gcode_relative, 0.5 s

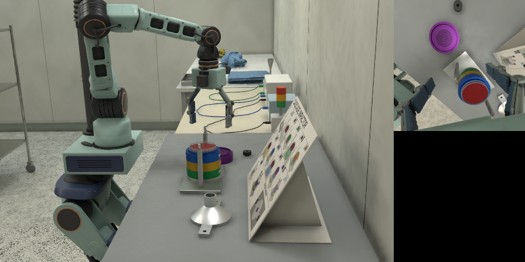R 381 -66 1023, 0 -1 -100, 90 -44 1, 123. Base. Camera 501 -1590 1442, -10 95 -28, 99 10 -4

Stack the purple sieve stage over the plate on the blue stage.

G91 G1 X15.2 Y75.8 Z-69.9
